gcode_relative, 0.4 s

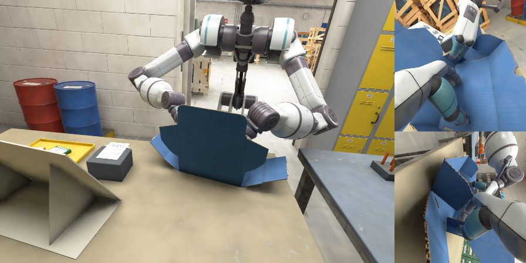R 732 -117 60, 80 1 -60, -1 100 1, 0, tips 20 48 152, 30 65 155, 7 65 153. L 714 30 22, 1 -1 -100, -43 90 -1, 88, tips 19 -1 152, 31 -109 154, 6 -110 154. Base. Camera 1394 99 498, -87 -23 -44, -28 96 6

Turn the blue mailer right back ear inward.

T1 G91 G1 X-6.5 Y-0.7 Z-4.1 A0.1 B-0.2 C0.0 S0.0
T1 M100 (middle) -0.2 -0.2 1.2
T2 G91 G1 X0.0 Y0.0 Z0.0 A0.0 B0.0 C0.0 S84.1
